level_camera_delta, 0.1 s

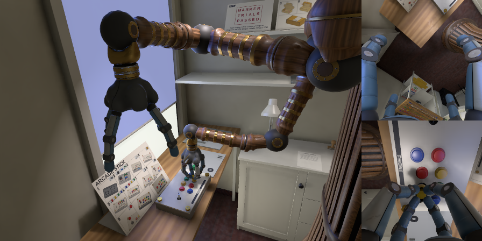R 21 775 1000, 1 100 1, -33 0 94, 20, tips 0 -20 178, 19 0 178, 0 19 178, -19 0 178. L -134 273 504, 0 100 0, 47 0 88, 195, tips 0 110 179, 110 0 179, 0 -110 179, -110 0 179. Base. Camera 1722, -3 39 92, 100 7 0

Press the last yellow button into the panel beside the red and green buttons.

R500503500500500501485t500508496i493499497m500491495r508500496 L501500501500500500500 B500500500
